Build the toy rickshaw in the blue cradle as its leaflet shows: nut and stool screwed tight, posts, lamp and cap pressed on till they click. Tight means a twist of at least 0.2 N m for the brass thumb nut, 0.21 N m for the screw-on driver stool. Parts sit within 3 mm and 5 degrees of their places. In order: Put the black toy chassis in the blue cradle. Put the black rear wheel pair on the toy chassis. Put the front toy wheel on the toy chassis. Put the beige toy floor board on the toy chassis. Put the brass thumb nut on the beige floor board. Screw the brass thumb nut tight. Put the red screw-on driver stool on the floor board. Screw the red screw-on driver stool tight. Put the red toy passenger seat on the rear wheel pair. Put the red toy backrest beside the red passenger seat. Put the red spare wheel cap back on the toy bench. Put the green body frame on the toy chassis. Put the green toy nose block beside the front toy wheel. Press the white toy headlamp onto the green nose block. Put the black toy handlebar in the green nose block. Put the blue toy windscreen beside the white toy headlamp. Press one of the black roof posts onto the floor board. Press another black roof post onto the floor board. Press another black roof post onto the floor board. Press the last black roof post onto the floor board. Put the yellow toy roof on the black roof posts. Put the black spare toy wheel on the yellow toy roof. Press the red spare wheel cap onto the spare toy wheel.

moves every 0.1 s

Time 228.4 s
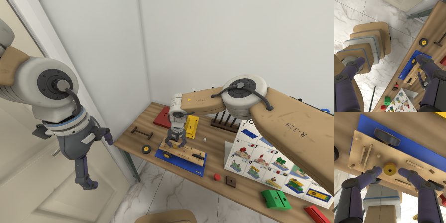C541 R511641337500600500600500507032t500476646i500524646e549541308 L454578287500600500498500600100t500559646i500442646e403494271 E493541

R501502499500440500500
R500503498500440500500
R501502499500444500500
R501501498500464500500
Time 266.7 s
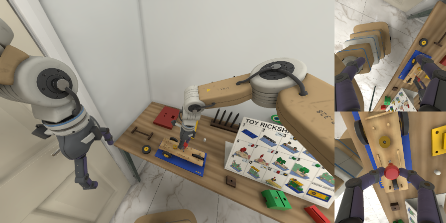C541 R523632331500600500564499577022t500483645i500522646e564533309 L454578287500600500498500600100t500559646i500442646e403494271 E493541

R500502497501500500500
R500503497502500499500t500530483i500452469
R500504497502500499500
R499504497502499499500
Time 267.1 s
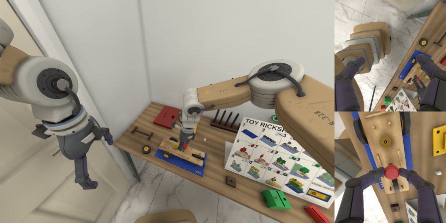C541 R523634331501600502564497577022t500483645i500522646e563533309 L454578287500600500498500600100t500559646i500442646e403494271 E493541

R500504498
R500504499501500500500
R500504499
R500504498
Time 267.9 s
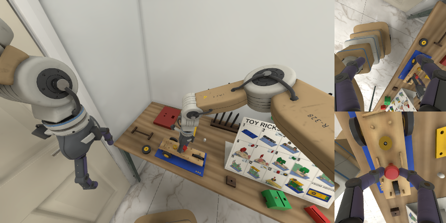C541 R522638331502600504564496577022t500483645i500522646e562537310 L454578287500600500498500600100t500559646i500442646e403494271 E493541

R501501498
R501499499
hold
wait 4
R500499498500523500500
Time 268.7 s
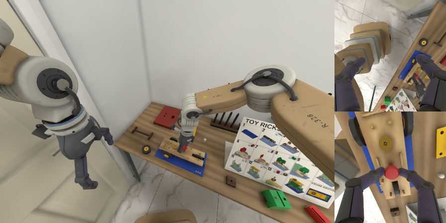C541 R522638331502600504564496577022t500483645i500522646e562537310 L454578287500600500498500600100t500559646i500442646e403494271 E493541

R500500499500546500500
R500500500500557500500
R500500500500558500500
R501500500500559500500
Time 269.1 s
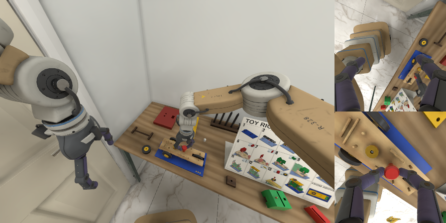C541 R522638331504600502598496517022t500483645i500522646e562541310 L454578287500600500498500600100t500559646i500442646e403494271 E493541

R501500500500558500500
R501500500500559500500e496506500
R502500499500558500500e498503500
R502500499500558500500e500503500
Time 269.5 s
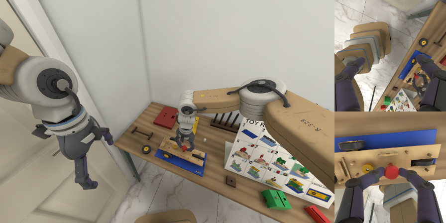C541 R522638332504600498579496439022t500483645i500522646e562544310 L454578287500600500498500600100t500559646i500442646e403494271 E493541

R502500499500557500500e501503500
R502500499500559500500e502502500
R502500499500559500500e503501500
R502500498500559500500
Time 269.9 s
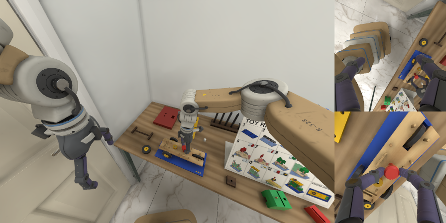C541 R523638332502600496510496401022t500483645i500522646e563544310 L454577287500600500498500600100t500559646i500442646e403494271 E493541

R502500498500558500500e508504499
R502500498500558500500
R502500497500557500500e509503499
R502500497500558500500
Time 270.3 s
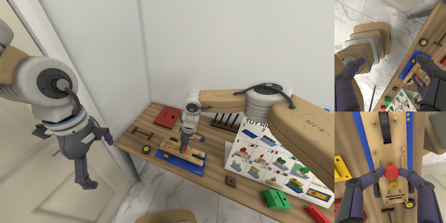C541 R523638332498600496435496424022t500483645i500522646e567546310 L454578287500600500498500600100t500559646i500442646e403494271 E493541

R502500497500559500500e508501499
R502500497500558501500
R501500497500557501500e506501500
R501500497499557500500
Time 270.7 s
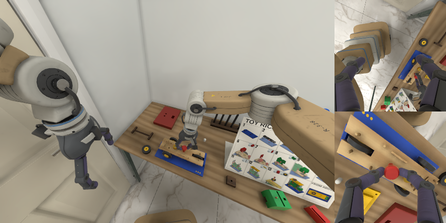C541 R524638331495600499400495496022t500483645i500522646e571547310 L454578287500600500498500600100t500559646i500442646e403494271 E493541

R500500497499558500500e502506499
R500500497500557500500e499503500
R500500497500557500500e498500500
R500500497500558500500e496500500
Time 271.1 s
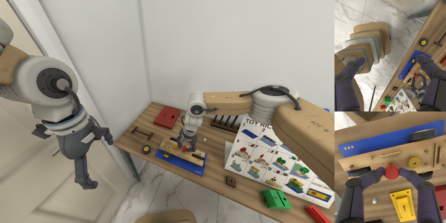C541 R523638331496600502430496571022t500483645i500522646e571548310 L454577287500600500498500600100t500559646i500442646e403494271 E493541

R499500498500554500500t500523489i500462480
R500500498500535500500t500508497i500485495
Rt500499500i500501500
R501499498500495500500t500497500i500503500
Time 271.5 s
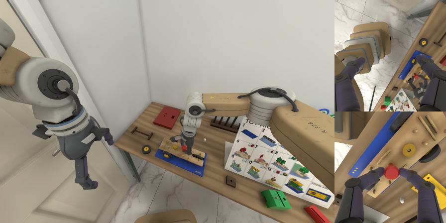C541 R523639330498600504473496596025t500482645i500523646e570550310 L454578287500600500498500600100t500559646i500442646e403494271 E493541

R501497499500482500500t500496500i500503500
R500493500499465499500e492481502
R499490501497450497500e484475501
R499491502498443497500t500498500e484479500
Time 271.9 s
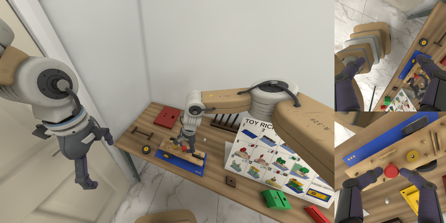C541 R523637331499600501434498575032t500478645i500526646e568543310 L454577287500600500498500600100t500559646i500442646e403494271 E493541

R500495500499441499500t500497500i500499500
R500498499500441500500
R501500498500441500500t500498501
R501498499500441500500t500498501
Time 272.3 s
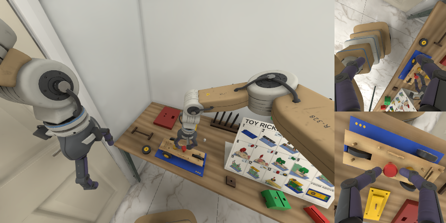C541 R523637331500600500400500502034t500475645i500525646e565539310 L454578287500600500498500600100t500559646i500442646e403495272 E493541

R500498499500441500500
R500498499501441500500
R501499499500441500500
R501499499500441500500e495497499
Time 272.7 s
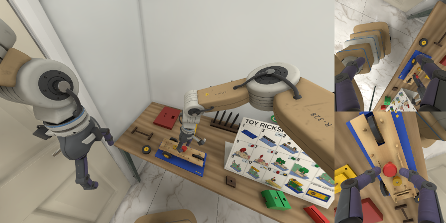C541 R523637331500600499432500427035t500474646i500525646e563535310 L454578287500600500498500600100t500559646i500442646e403495272 E493541

R500499499500441500500
R500498499501441500500e499499500
R501498499501441500500e499501500
R501499498500441500500
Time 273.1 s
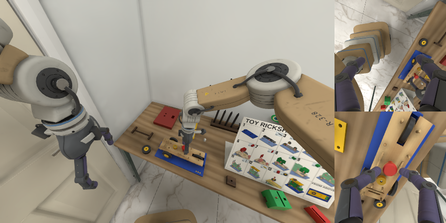C541 R523636331500600500509500400035t500474646i500525646e562534309 L454577287500600500498500600100t500559646i500442646e403494271 E493541

R501499499500441500500e499500500
R500499499500441500500e501504501
R500499499500440500500
R500498499500440500500e498500500
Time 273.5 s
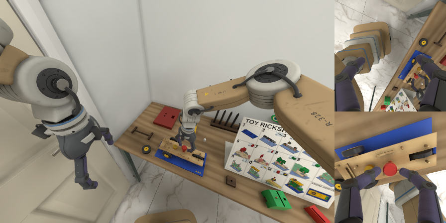C541 R523636331500600500579499439035t500474646i500525646e562533309 L454578287500600500498500600100t500559646i500442646e403494271 E493541

R501499499501440500500e500504500
R501499499500442500500
R501499499500441500500e498500500
R500500499500440500500e501503501
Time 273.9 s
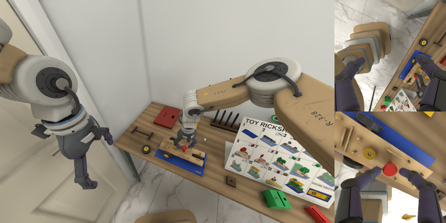C541 R523636331501600500598499518035t500474646i500525646e562533309 L454577287500600500498500600100t500559646i500442646e403494271 E493541

R500502498500440500500
R501504499500441500500
R500502499501445501500
R500501499500464501500
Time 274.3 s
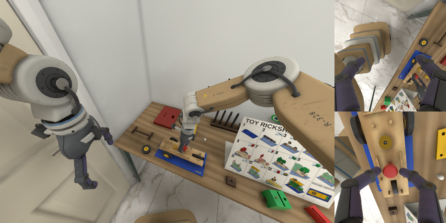C541 R523637331500600500554500584035t500474646i500525646e560531309 L454577287500600500498500600100t500559646i500442646e403494271 E493541

R501500499500485500500
R501499499
hold
Rt500505500i500496501
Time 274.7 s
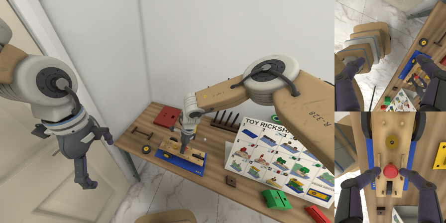C541 R523638331500600500542500591035t500474646i500525646e560531309 L454577287500600500498500600100t500559646i500442646e403494271 E493541

hold
Rt500505500i500496500
Rt500505500i500499500
R500499499500504500500t500501499i500498499
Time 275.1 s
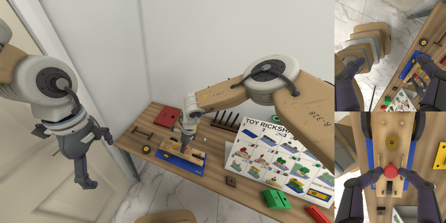C541 R523638331500600500542500591027t500479647i500523647e560531309 L454577287500600500498500600100t500559646i500442646e403494271 E493541

R500499499500523500500t500513495i500479492
R501499499500545500500t500525488i500462480
R500500499500557500500t500534481i500452469
R500500499500559500500t500533482i500454471
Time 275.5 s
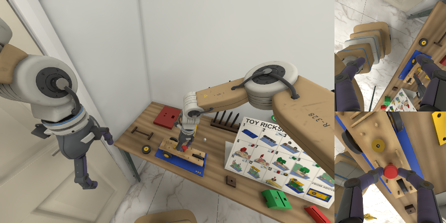C541 R523638331500600500587500549023t500481645i500520646e562534309 L454577287500600500498500600100t500559646i500442646e403494271 E493541

R500499499500559500500
R500499499500560500500
R500499499500561500500
R501499499500561500500
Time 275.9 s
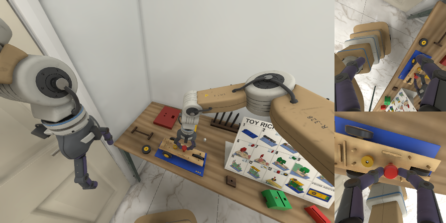C541 R523638331500600500594500467023t500481645i500520646e564540310 L454577287500600500498500600100t500559646i500442646e403494271 E493541

R501499499500561500500
R500499499500559500500
R500499499500560500500e501508499
R500499499500560500500e498504500
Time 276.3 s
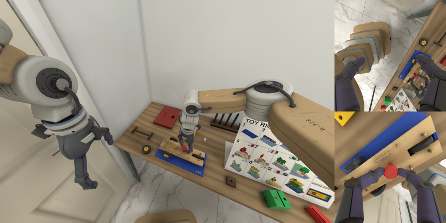C541 R523638331500600500538500407023t500481645i500520646e566545310 L454578287500600500498500600100t500559646i500442646e403494271 E493541

R500499499500561500500e496500501
R500499498500560500500e497501501
R500499498500560500500e499501500
R500499499500561500500e498501500
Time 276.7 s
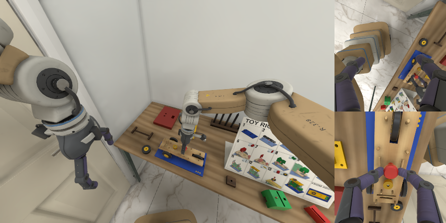C541 R523638331500600500456500410023t500481645i500520646e566545310 L454577287500600500498500600100t500559646i500442646e403494271 E493541

R500499499500561500500e500502499
R500499499500561500500e500502499
R501499498500561500500e500502500
R501499499500559500500e499501500
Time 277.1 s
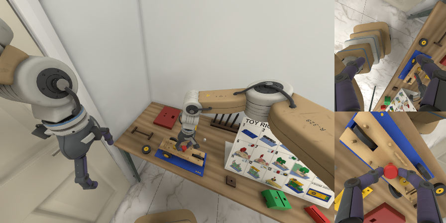C541 R523638331500600500403500474023t500481645i500520646e566545310 L454577287500600500498500600100t500559646i500442646e403494271 E493541

R501499499500561500500e499501500
R501499499500561500500e499501500
R501499498500560500500e499500500
R501499499500560500500e500499499
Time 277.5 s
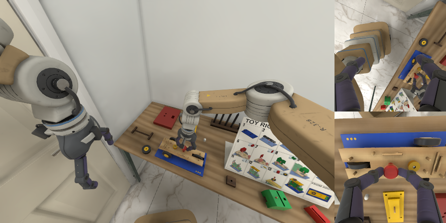C541 R523638331500600500417500556023t500481645i500520646e567545310 L454578287500600500498500600100t500559646i500442646e403494271 E493541

R501499499500560500500e498499500
R500499498500556500500t500525488i500463481
R501499498500535500500t500509497i500486496
R501499499t500499500i500501500
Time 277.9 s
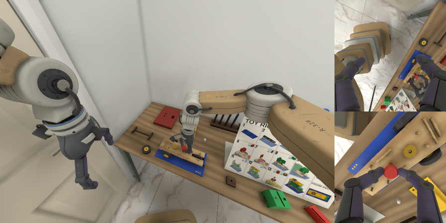C541 R523638331500600500466500594024t500480645i500521646e567547310 L454578287500600500498500600100t500559646i500442646e403494271 E493541

R501498499501495500500t500497500i500503500
R501497499500483500500t500497500i500503500
R500494499500465500500
R499491499500450500500
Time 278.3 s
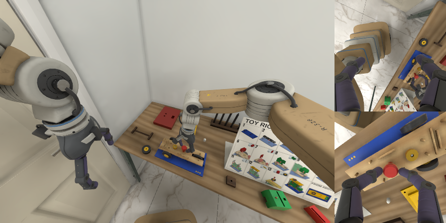C541 R523637331500600500438500578031t500477645i500524646e567545310 L454578287500600500498500600100t500559646i500442646e403494271 E493541

R500493499500443500500t500498500e494484501
R500496499500440500500t500498500i500501500e493484500
R500498498500440500500t500498500e493486500
R500498499500440500500
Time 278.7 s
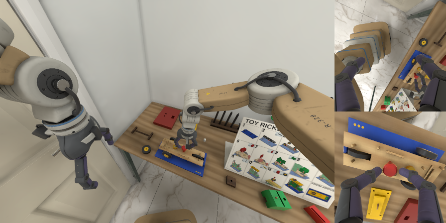C541 R523636331500600500400500506033t500475645i500525646e565539310 L454578287500600500498500600100t500559646i500442646e403494271 E493541

R501499499500441500500t500499500
R501499499500440500500
R501499498500441500500
R500498499500441500500
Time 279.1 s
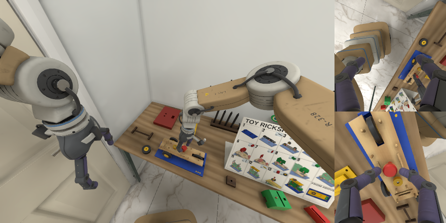C541 R523636331500600499429500430034t500474645i500525646e563535310 L454578287500600500498500600100t500559646i500442646e403494271 E493541

R500498499501442500500e495497499
R500498499501441500500e499503500
R501499499500440500500e502504501
R501499499500441500500e499503500
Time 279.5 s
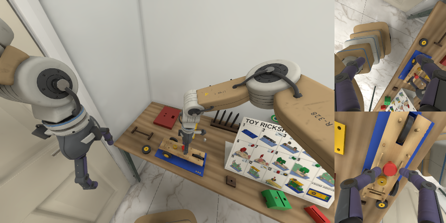C541 R523636331500600500504500400034t500474645i500525646e562534309 L454577287500600500498500600100t500559646i500442646e403494271 E493541

R501499499500441500500e498501500
R500499499501440500500e498500500
R500499499501441500500e499501500
R500498499500441500500e498501500
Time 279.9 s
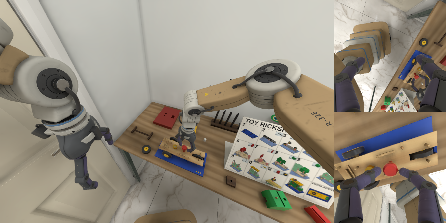C541 R523636331500600500577500437034t500474645i500525646e562533309 L454577287500600500498500600100t500559646i500442646e403494271 E493541

R501498498500442500500e499500500
R501498499500441500500e499502500
R501500499500440500500
R500500499500441500500e498502500
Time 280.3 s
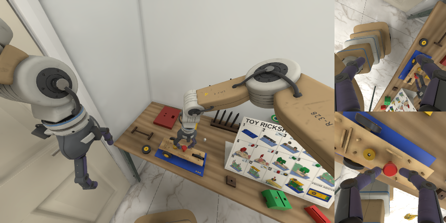C541 R523636331500600500599500515034t500474645i500525646e562533309 L454577287500600500498500600100t500559646i500442646e403494271 E493541

R500500499501441500500e501503501
R501502498500441500500
R501503499500440500500
R500503499500445501500
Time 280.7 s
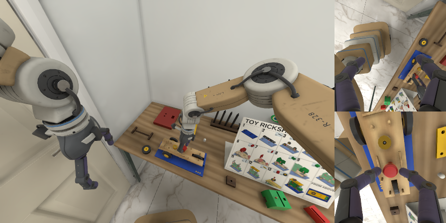C541 R523638331500600500555500584034t500474645i500525646e561533309 L454578287500600500498500600100t500559646i500442646e403494271 E493541

R500501499500464501500
R501499499500486500500
hold
hold
Rt500504500i500496500
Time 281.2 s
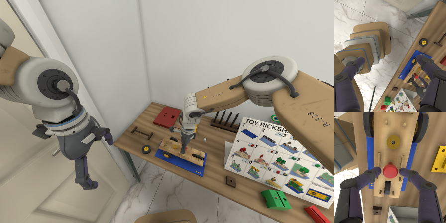C541 R523638331500600500536500593034t500474645i500525646e559531309 L454578287500600500498500600100t500559646i500442646e403494271 E493541

hold
Ri500496500
Rt500503500i500496500
Rt500504499i500492498
Rt500517493i500473488
Rt500529486i500458476
Rt500532483i500455471
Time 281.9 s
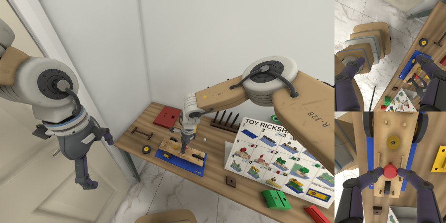C541 R523638331500600500536500593023t500480645i500520646e559532309 L454578287500600500498500600100t500559646i500442646e403494271 E493541

R500498498500512500500t500532483i500455471
R500499498500535500500t500532483
R500499499500554500500
R500499499500560500500
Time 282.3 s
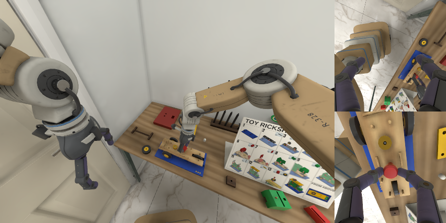C541 R523638331500600500571500571023t500480645i500520646e561534309 L454578287500600500498500600100t500559646i500442646e403494271 E493541

R500500499500561500500
R501499499500562500500
R501499499500562500500
R500500499500560500500
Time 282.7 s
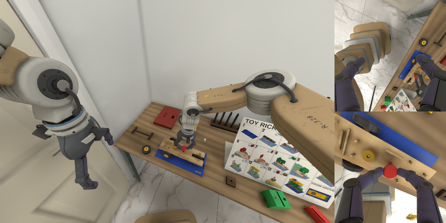C541 R523638331500600500600500491023t500480645i500520646e564540310 L454578287500600500498500600100t500559646i500442646e403494271 E493541

R501500498500560500500
R501499499500560500500
R501499499500562500500
R501500499500562500500e498506501
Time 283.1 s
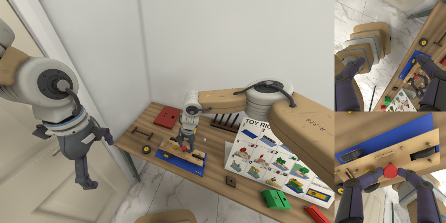C541 R523638331500600500559500419023t500480645i500519646e567545310 L454578287500600500498500600100t500559646i500442646e403494271 E493541

R500500498500560500500e498502500
R500499498500560500500e496500501
R500499499500560500500e497500500
R500499499500561500500e497501500
